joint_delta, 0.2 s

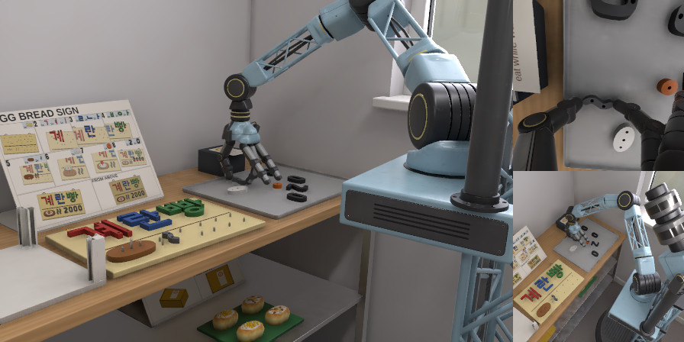R joints 49 59 47 90 -51 55 -163, 755 -243 27, -1 -1 -100, -100 1 1, 52, tips 0 -40 176, 30 125 157, 0 36 178, -30 125 157. Torso joints 532. Camera -266 1140 490, 55 -80 -25, -82 -58 3

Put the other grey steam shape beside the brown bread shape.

R500495503498506510496485t500503500i500495504m500497500r500495504
